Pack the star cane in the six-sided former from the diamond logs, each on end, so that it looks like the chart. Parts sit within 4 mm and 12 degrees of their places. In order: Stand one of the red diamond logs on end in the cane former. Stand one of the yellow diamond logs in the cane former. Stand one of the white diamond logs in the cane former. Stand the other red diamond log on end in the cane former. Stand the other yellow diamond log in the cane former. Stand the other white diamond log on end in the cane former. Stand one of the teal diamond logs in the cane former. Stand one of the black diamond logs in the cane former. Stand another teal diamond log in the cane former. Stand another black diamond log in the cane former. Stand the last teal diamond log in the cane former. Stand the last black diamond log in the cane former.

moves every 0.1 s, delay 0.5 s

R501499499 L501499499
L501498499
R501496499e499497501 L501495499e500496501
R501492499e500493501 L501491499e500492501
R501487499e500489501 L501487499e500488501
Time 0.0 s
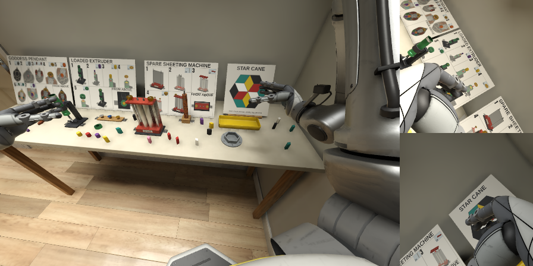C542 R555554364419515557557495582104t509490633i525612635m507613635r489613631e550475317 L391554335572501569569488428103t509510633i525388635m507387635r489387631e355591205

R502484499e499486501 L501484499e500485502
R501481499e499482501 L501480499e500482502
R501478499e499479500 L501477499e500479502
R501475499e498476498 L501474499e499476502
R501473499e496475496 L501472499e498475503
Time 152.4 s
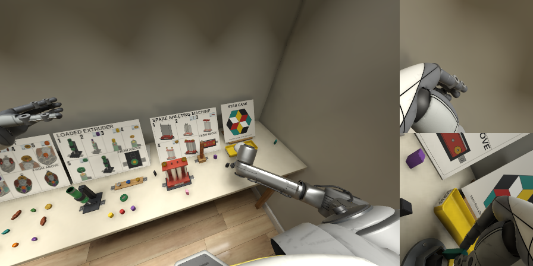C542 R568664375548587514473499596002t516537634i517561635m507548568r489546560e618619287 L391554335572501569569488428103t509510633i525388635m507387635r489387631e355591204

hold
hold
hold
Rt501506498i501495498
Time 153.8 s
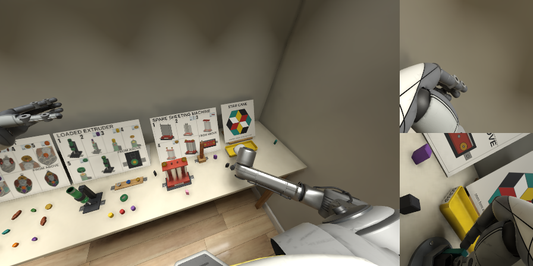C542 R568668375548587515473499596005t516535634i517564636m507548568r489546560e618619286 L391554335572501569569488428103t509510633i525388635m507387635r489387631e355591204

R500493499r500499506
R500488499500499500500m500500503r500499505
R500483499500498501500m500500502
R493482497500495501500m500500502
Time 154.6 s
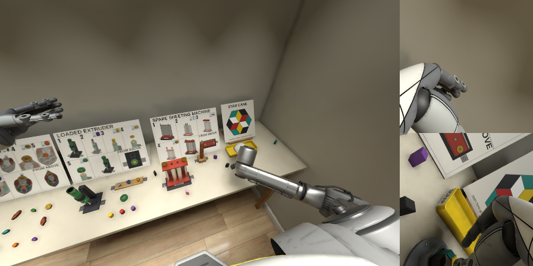C542 R568665375548587515471499596009t516533634i516569636m507546576r489543570e618619286 L391554335572501569569488428103t509510633i525388635m507387635r489387631e355591204

R466509488499482502500m499501502e498499505
R473515490499484502500
R484520494499489502500m500501501
R493518496499494501500
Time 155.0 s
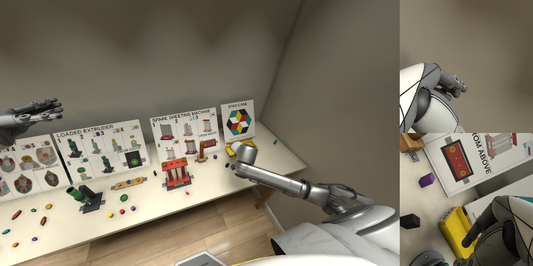C542 R559659373543587522456499590009t516533634i516569636m507546578r489543571e620616288 L391554335572501569569488428103t509510633i525388635m507387635r489387631e355591205

R498509498499497501500
R500502499
hold
hold
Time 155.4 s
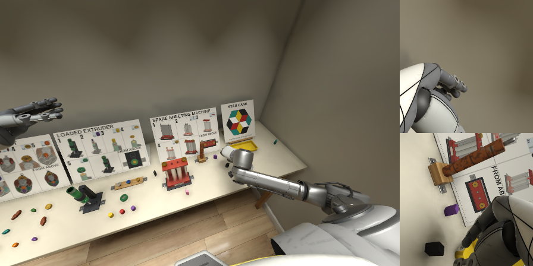C542 R546664369535588531435500576009t516533634i516569636m506547580r489543571e619616289 L391554335572501569569488428103t509510633i525388635m507387635r489387631e355591205

R501503499
R501507499
R500509499501500499500
R500509499
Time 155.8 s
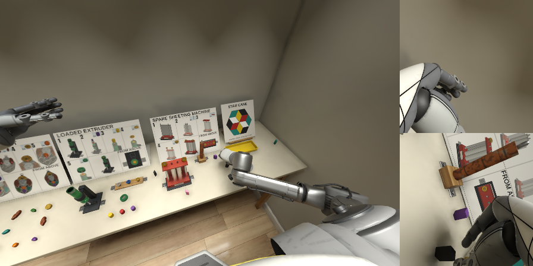C542 R544668368533589531432500574009t516533634i516569636m507547580r489543571e619617288 L391554335572501569569488428103t509510633i525388635m507387635r489387631e355591205

R500508499500500500500
R501506499
hold
hold
hold
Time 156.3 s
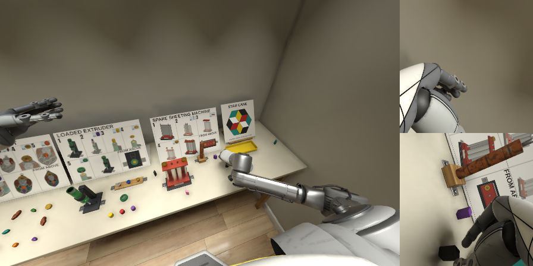C542 R544670368534589531432500574009t516533634i516569636m507547580r489543571e618618287 L391554335572501569569488428103t509510633i525388635m507387635r489387631e355591205

hold
Rt500502500i500497500
Rt501505500i501494500
Rt501505500i501494500
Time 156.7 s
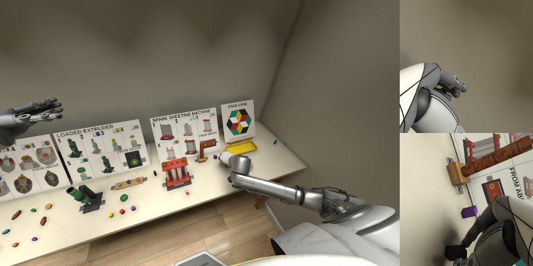C542 R544673368534589531432500574009t516533634i516569636m507547580r489543571e617619286 L391554335572501569569488428103t509510633i525388635m507387635r489387631e355591205

Rt501505500i501494500
Rt500501499i500497499
Rt501505498i501494498m500500499r500500499
Rt501510496i502490496m500500496r500500497
Rt501512496i502489496
Rt501511497m500500497r500500497
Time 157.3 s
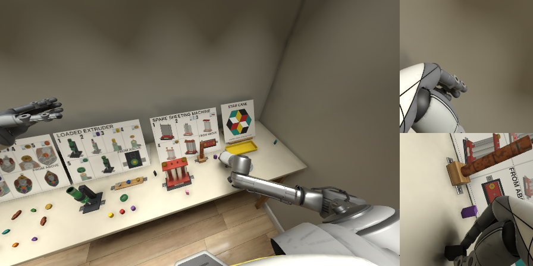C542 R544673368534589531432500574003t516537635i517564636m507547580r489543571e617619286 L391554335572501569569488428103t509510633i525388635m507387635r489387631e355591205

R500494499t501511497m500500497r500500497
R501487499t501511497m500500497r500500497
R502477500500502500500t501511497m500500497r500500497
R506469502500504500500t501511497m500500497r500501497
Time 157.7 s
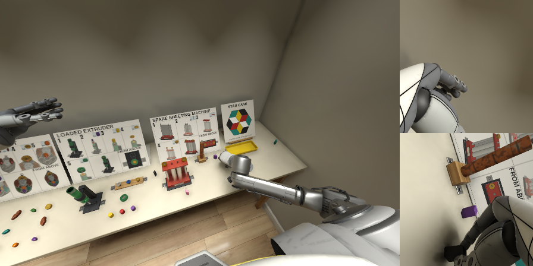C542 R544673368534589531432500574001t516537634i517562636m507547579r489543570e617619286 L391554335572501569569488428103t509510633i525388635m507387635r489387631e355591205

R517466505500508500500
R529468509500512500500t501511497m500500497r500501497
R539476512500515500500e513484503
R544486513500517499500t501511497m500500497r500501498
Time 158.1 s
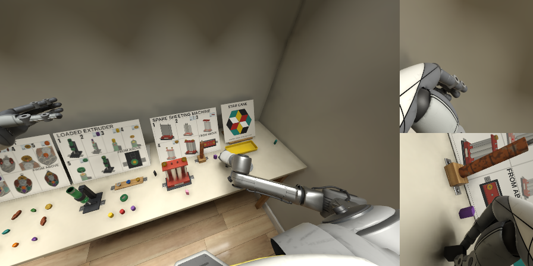C542 R544671368534589531432500574001t516538634i518562635m507547574r489543566e618618287 L391554335572501569569488428103t509510633i525388635m507387635r489387631e355591205

R544495513500517499500
R540503512500515500500
R529510508500512500500t501511496m500501499r500501499
R517513505500508499500
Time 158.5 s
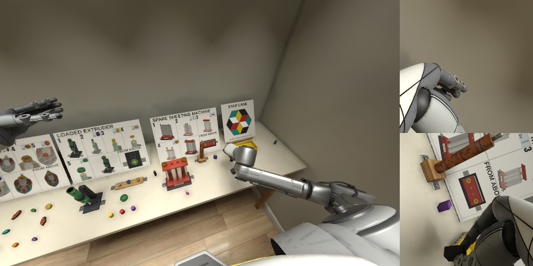C542 R551657370537589527441500581001t516538634i518562635m507548571r489544562e622613289 L391554335572501569569488428103t509510633i525388635m507387635r489387631e355591204

R507509502500504499500
hold
hold
hold
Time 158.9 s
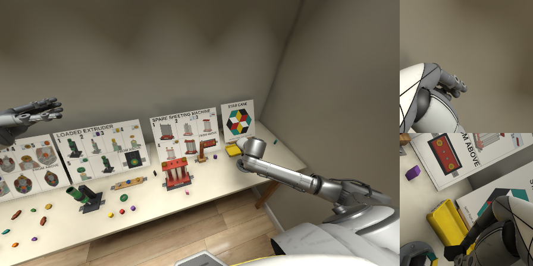C542 R569655376542589517462500592001t516538634i518562635m507548568r489545561e626609287 L391554335572501569569488428103t509510633i525388635m507387635r489387631e354591204

hold
R501503499503501500500
R502506499505501500500
R502508498504501500500
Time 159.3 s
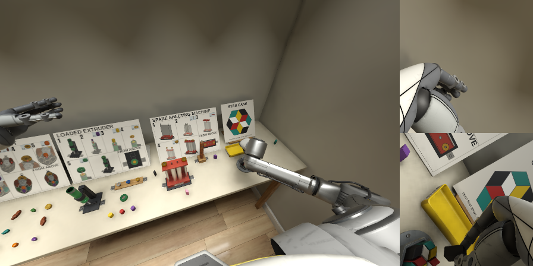C542 R574658377544589514469500595001t516538634i518562635m507549568r489546560e625611286 L391554335572501569569488428103t509510633i525388635m507387635r489387631e355591204

R501508499
R500508499
R500508499
R500507498
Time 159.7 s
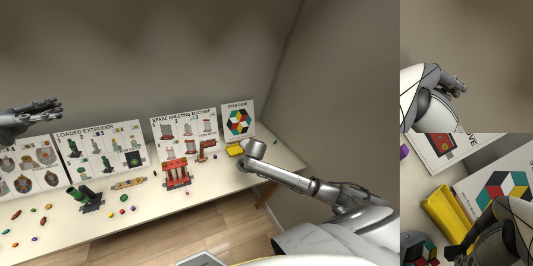C542 R574659377544589516470498595001t516538634i518562635m507549568r489546560e625612286 L391554335572501569569488428103t509510633i525388635m507387635r489387631e355591204

R500507498
R500507498501500501500
R500506499
R501505499500500500500
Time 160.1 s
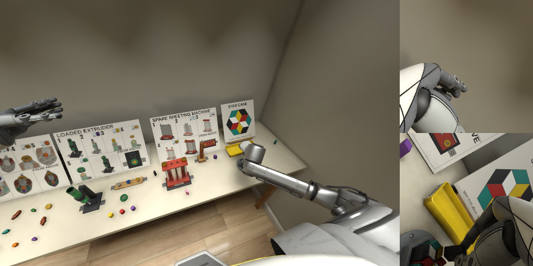C542 R574663377544588518471496595001t516538634i518562635m507549568r489546560e624614284 L391554335572501569569488428103t509510633i525388635m507387635r489387631e355591205

R501504499e499499503
R500502499
hold
hold
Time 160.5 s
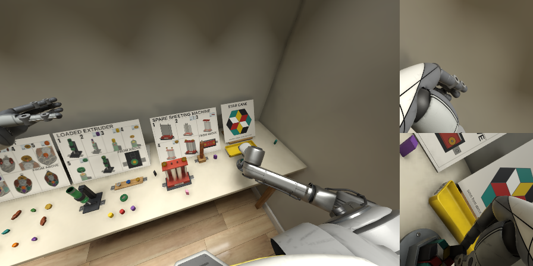C542 R574666377543588518471495595001t517538634i518562635m507549568r489546560e623616282 L391554335572501569569488428103t509510633i525388635m507387635r489387631e355591205

hold
Rt501505499i501495499
Rt500501500i500499500
Rt500499500i500501500
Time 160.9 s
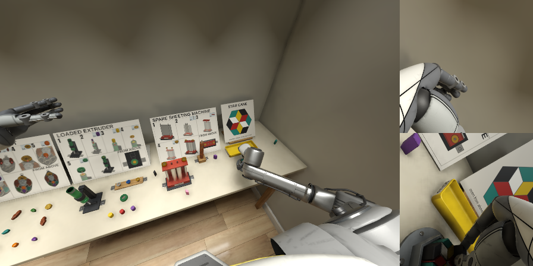C542 R574668377544588518471495595001t517538634i518562635m507549568r489546560e623616282 L391554335572501569569488428103t509510633i525388635m507387635r489387631e355591205

hold
Rt500499500
Rt500499500i500501500
Rt499497500i499503500
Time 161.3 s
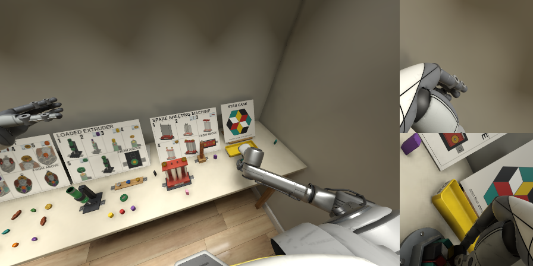C542 R574668377544588518471495595002t516538634i518563636m507549568r489546560e623616282 L391554335572501569569488428103t509510633i525388635m507387635r489387631e355591205

Rt499496499
hold
Rt500499500i500502500m500500502r500499504
R501497499m500499508r500497506
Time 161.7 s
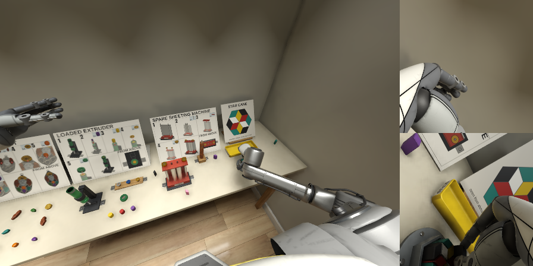C542 R574668377544588518471495595004t516536634i518564636m507549568r489546560e623616282 L391554335572501569569488428103t509510633i525388635m507387635r489387631e355591205

R501494499t500501501m500499505r500498508
R501489500m500497505r500499506
R502484501m499498504r500500505
R510483505500498500500i499500500
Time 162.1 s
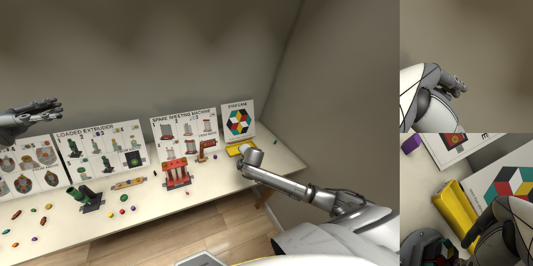C542 R574668377544588518471495595010t516532633i517567636m507549568r489546560e623616282 L391554335572501569569488428103t509510633i525388635m507387635r489387631e355591205

R523486513500495499500m500500502
R535490520500493499500m500501502
R542493525500493499500
R544495526500493499500m500501502e517470506
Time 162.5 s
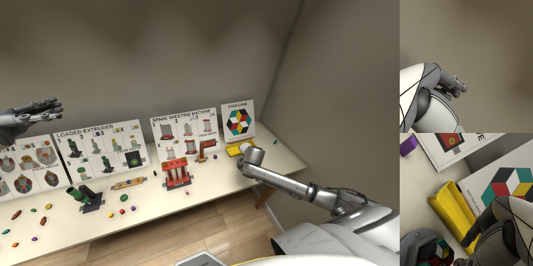C542 R574665377543588518471495595008t516533634i517568636m507546575r489544569e623615283 L391554335572501569569488428103t509510633i525388635m507387635r489387631e355591205

R544496526500493499500
R544498526500494499500m500501501
R544499526500494499500
R545500526500493498500
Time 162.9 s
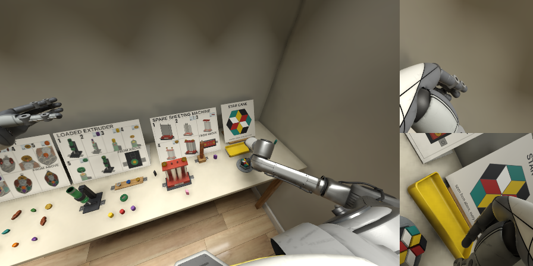C542 R585660384543588521463496593008t516533634i516569636m507546578r489544571e629607284 L391554335572501569569488428103t509510633i525388635m507387635r489387631e355591205

R545501527501493498500
R544503526501493499500
R543504526500493499500
R542506525500493499500
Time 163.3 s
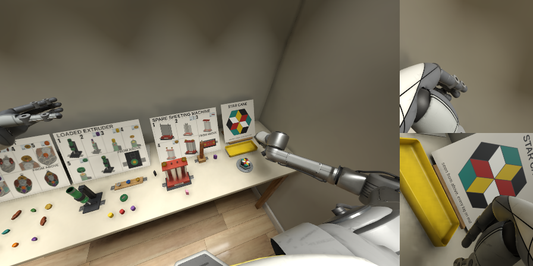C542 R604659396543587524455498589009t516533634i516569636m507547580r489544571e635596286 L391554335572501569569488428103t509510633i525388635m507387635r489387631e354591204

R540509524500493499500
R534512520501494499500
R523514513501496499500
R512511506501498498500
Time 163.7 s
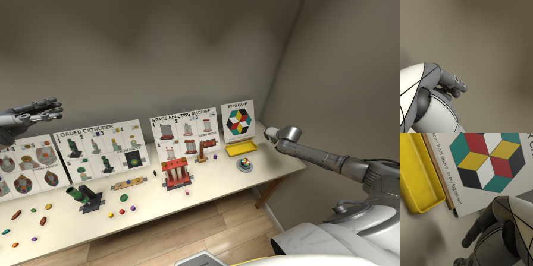C542 R623660408542586528446499584009t516533634i516569636m507547580r489544571e636588292 L391554335572501569569488428103t509510633i525388635m507387635r489387631e354591204

hold
R501500498
R500499498500500500500
hold
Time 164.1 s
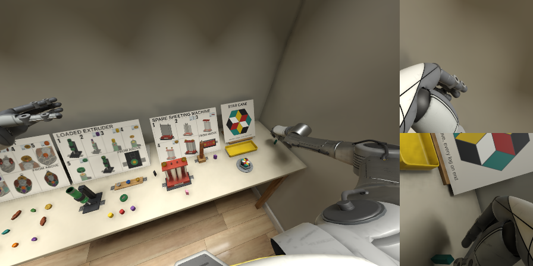C542 R639666417540586533438499578009t516533634i516569636m507547580r489544571e632580304 L391554335572501569569488428103t509510633i525388635m507387635r489387631e354591204

hold
hold
hold
R499498498
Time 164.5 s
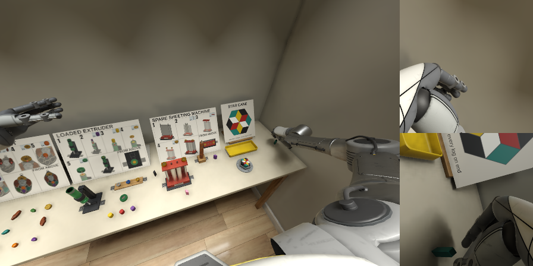C542 R641668419541585534437500578009t516533634i516569636m507547580r489544571e629579308 L391553334572501569569488428103t509510633i525388635m507387635r489387631e354591204

R498497498
R498497498
hold
R499498498
hold
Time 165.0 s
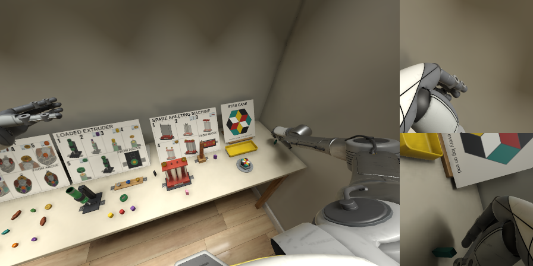C542 R641668419541585534437500578009t516533634i516569636m507547580r489544571e628579308 L391554334572501569569488428103t509510633i525388635m507387635r489387631e354591204

hold
R500502498
R500506497
R500508498
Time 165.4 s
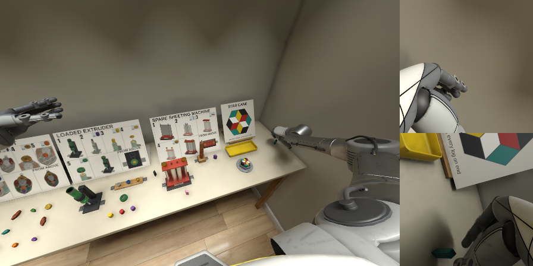C542 R640667419541585534437500578009t516533634i516569636m507547580r489544571e629579308 L391554334572501569569488428103t509510633i525388635m507387635r489387631e354591204

R500508499500500499500
R499507499
R499506498
R499503498
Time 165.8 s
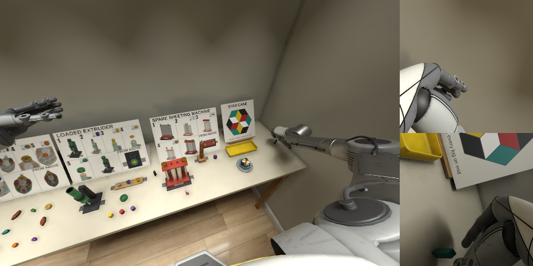C542 R640668418541585533437500578009t516533634i516569636m507547580r489544571e629580308 L391554334572501569569488428103t509510633i525388635m507387635r489387631e354591204

hold
hold
Rt500501500i500497500
Rt501504500i501494500
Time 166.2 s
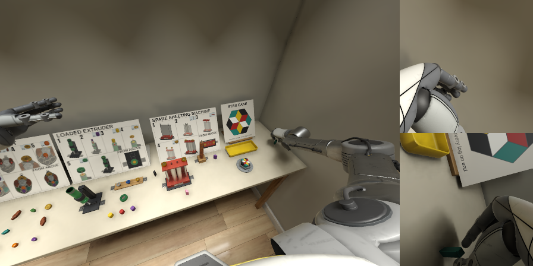C542 R641672418541585533437500578009t516533634i516569636m507547580r489544571e627582309 L391554334572501569569488428103t509510633i525388635m507387635r489387631e354591204

Rt501505500i501493500
Rt501504500i501493500
Rt500501500i500497499
Rt500505498i501494497m500500499
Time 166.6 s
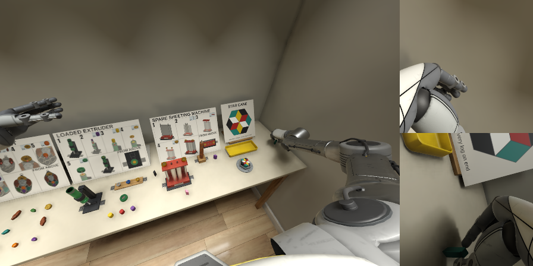C542 R641673418541585533437500578009t516533634i516569636m507547580r489544571e627583309 L391554334572501569569488428103t509510633i525388635m507387635r489387631e354591204

Rt501510497i502490496m500500497r500500497
Rt501512496i502489496m500500496
R499498499t501512496r500500497
R499493499t501511497m500500497r500500497
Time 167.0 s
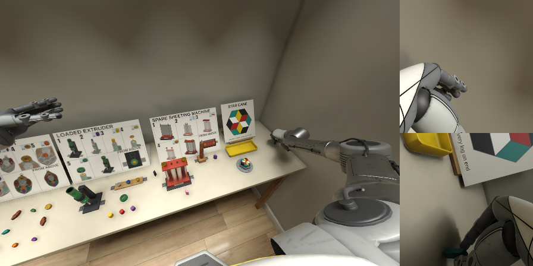C542 R641673418541585533437500578003t516536635i517563637m507547580r489544571e627583309 L391554334572501569569488428103t509510633i525388635m507387635r489387631e354591204

R499485498t501511497m500500497r500500497
R495476494500498500500t501511497m500500497r500500497
R488468489500494500500t501511497m500500497r500501497
R477468480500491501500
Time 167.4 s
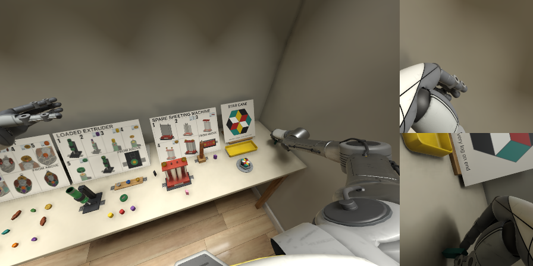C542 R641673418541585533437500578001t516537634i518562635m507547577r489544568e627583309 L391554334572501569569488428103t509510633i525388635m507387635r489387631e354591204

R466474471500489501500t501511497m500500497r500501497
R459482466500487501500
R456487465500487501500t501511497m500500497r500501498
R455491465500487501500
